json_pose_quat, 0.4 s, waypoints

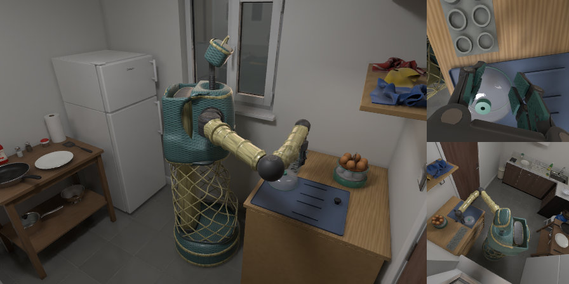R 602 -173 125, 1 1 -100, 70 -71 0, 54. Base. Camera 320 -1563 956, -15 87 -47, 99 17 0
{"arm": {"position": [0.602, -0.173, 0.125], "rotation": [0.001, -0.925, -0.381, -0.007], "gripper": 0.054}, "base": [0.000, 0.000, 0.000]}

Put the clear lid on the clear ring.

{"arm": {"position": [0.515, -0.235, 0.111], "rotation": [-0.001, -0.871, -0.491, 0.000]}}
